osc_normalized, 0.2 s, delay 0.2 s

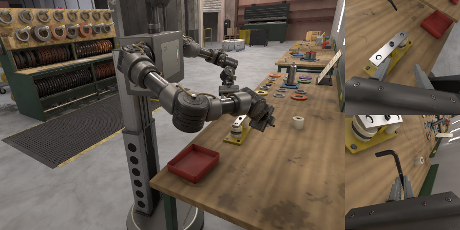R 604 -55 150, 23 76 -60, 31 53 79, 8. L 406 154 136, 21 -68 -71, -96 -29 0, 60. Base. Camera 577 -1005 592, -38 83 -40, 92 39 -7

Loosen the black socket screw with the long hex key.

[-0.079, 0.163, 0.036, 0.212, -0.062, -0.012, 1.00, 0.000, 0.000, 0.000, 0.000, 0.000, 0.000, -0.09, 0.000, 0.000, 0.000]
